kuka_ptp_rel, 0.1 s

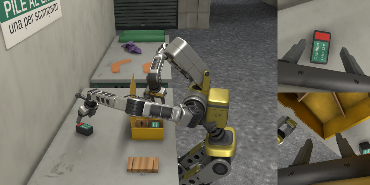R joints 130 2 -101 103 -48 97 11, 275 -11 132, -5 -39 -92, 99 -16 1, 54. L joints 113 31 -120 64 -69 53 8, 661 211 96, 48 -18 -86, -35 -94 0, 80. Torso joints 268. Base. Camera -90 1475 933, 28 -86 -43, -95 -30 -4

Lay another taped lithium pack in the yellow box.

R: PTP_REL {A1 0.01, A2 0.05, A3 0.01, A4 0.06, A5 0.00, A6 -0.02, A7 0.01}
L: PTP_REL {A1 -0.03, A2 0.03, A3 0.01, A4 -0.04, A5 0.00, A6 0.01, A7 -0.08}
SET_base({forward 0.1, left 0.0, turn_left 0.08})
